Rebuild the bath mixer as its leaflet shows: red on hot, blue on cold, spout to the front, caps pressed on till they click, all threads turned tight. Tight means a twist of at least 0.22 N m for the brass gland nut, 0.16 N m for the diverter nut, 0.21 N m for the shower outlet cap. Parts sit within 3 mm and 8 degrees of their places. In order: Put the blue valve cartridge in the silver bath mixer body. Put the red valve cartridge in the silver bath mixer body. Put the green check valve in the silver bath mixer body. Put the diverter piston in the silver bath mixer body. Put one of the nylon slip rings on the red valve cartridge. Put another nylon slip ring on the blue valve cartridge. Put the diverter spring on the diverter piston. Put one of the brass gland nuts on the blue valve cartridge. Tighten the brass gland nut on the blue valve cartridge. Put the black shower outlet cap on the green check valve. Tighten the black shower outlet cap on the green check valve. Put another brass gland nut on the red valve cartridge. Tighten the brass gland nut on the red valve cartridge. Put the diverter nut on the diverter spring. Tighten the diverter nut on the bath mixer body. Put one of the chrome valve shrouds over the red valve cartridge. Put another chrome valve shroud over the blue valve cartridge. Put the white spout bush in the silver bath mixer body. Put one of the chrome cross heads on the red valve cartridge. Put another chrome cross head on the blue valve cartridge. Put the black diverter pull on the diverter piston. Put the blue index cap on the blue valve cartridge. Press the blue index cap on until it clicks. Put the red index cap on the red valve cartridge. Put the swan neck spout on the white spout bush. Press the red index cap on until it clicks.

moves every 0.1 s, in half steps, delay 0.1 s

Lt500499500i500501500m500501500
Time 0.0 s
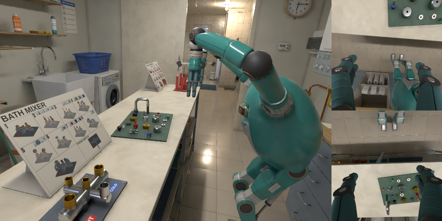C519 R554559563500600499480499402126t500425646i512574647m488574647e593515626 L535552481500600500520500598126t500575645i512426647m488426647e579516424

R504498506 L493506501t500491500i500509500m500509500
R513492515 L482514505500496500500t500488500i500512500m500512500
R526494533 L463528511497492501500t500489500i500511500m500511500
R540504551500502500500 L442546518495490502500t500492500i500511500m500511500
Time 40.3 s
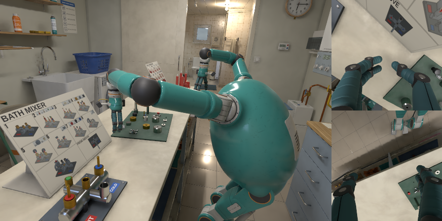C519 R560575580500600500444500417126t500425646i512574647m488574647e624528618 L449597467499600494460505591021t500519645i512482647m488481646e488538405

L529502623499528502500e463496593
L529500623499528502500e470494597
L529500623499528502500e476496604
L528500625499530502500e483496612
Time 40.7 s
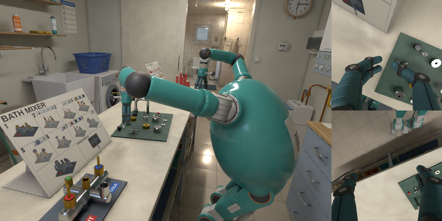C519 R560575580500600500444500417126t500425646i512574647m488574647e624528618 L456597493496600493480506598021t500519645i512482647m488481646e480537425

L527500622499530502500
L529502623498530504500
L529500623498528504500
L529502623497528501500
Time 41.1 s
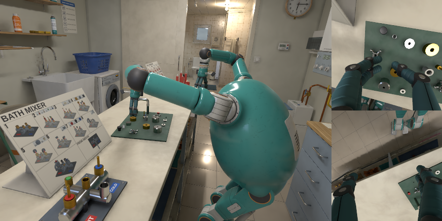C519 R560575580500600500444500417126t500425646i512574647m488574647e624528618 L462597520493599492502508600021t500519645i512482647m488481646e477537450

L529504623497528501500
L529506623498528504500
L527512613498526504500
L523518598499524502500
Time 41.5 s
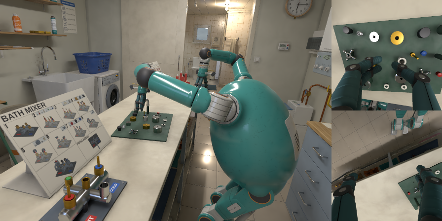C519 R560575580500600500444500417126t500425646i512574647m488574647e624528618 L468598547491599491523511597021t500519645i512482647m488481646e483540477

L515520570501516503500
L507518539501508503500
L503510517
hold
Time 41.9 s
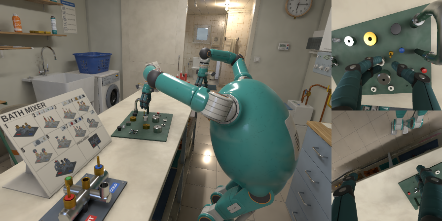C519 R560575580500600500444500417126t500425646i512574647m488574647e624528618 L472602562488599492535512593021t500519645i512482647m488481646e492544493

hold
hold
L497508501500502500500
L497516501
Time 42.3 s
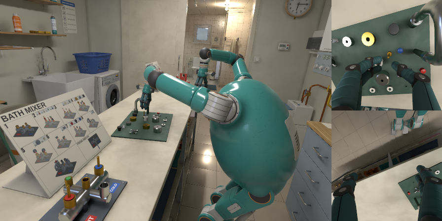C519 R560575580500600500444500417126t500425646i512574647m488574647e624528618 L472603563488599492535512593021t500519645i512482647m488481646e492545494

L499528502
L499534502
L497532501
L499520502
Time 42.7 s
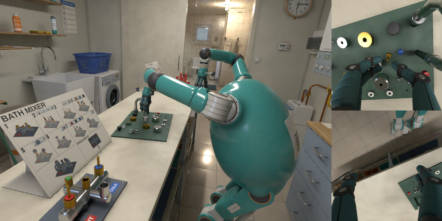C519 R560575580500600500444500417126t500425646i512574647m488574647e624528618 L472608563488599492536512593021t500519645i512482647m488481646e492548494

L500510500
hold
hold
hold
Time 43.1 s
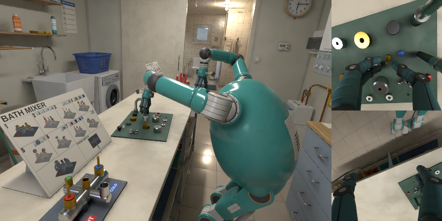C519 R560575580500600500444500417126t500425646i512574647m488574647e624528618 L471611564488599492536512593021t500519645i512482647m488481646e492549494

hold
Lt500497501i500505500m500503501
Lt500496501i500506500m500504501
Lt500496500m500504500
Lt500494500i500506500m500506500
Lt500494500i500506500m500506500
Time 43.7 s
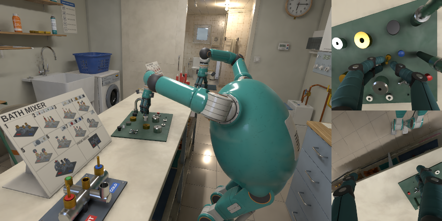C519 R560575580500600500444500417126t500425646i512574647m488574647e624528618 L471611564488599492536512593012t500515646i512487647m488485647e492549494

Lt500495500i500506500m500505500
Lt500495500i500506500m500506500
Lt500495500m500506500
Lt500499499i500502499m500501499
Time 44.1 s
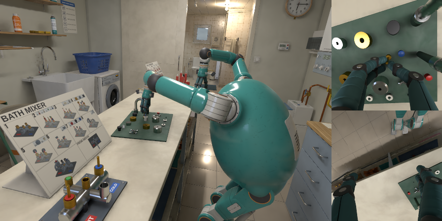C519 R560575580500600500444500417126t500425646i512574647m488574647e624528618 L471611564488599492536512593000t500510646i512493648m488492647e492549494

Lt500496497i500505497m500502498
Lt500495497i500506497m500502498
hold
L500498500
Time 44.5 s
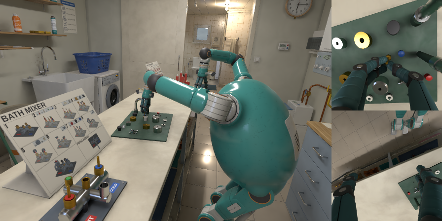C519 R560575580500600500444500417126t500425646i512574647m488574647e624528618 L471611564488599492536512593000t500508645i512493647m488495645e492549494

L500492500
L500482500
L500466500
L500456500
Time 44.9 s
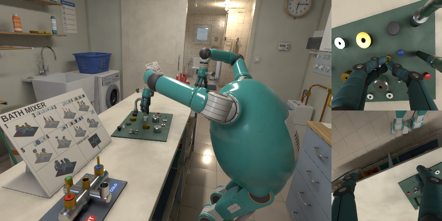C519 R560575580500600500444500417126t500425646i512574647m488574647e624528618 L471608563488599492536512593000t500508645i512493647m488495645e492548494

L500460500
L500474500
L500486500
hold
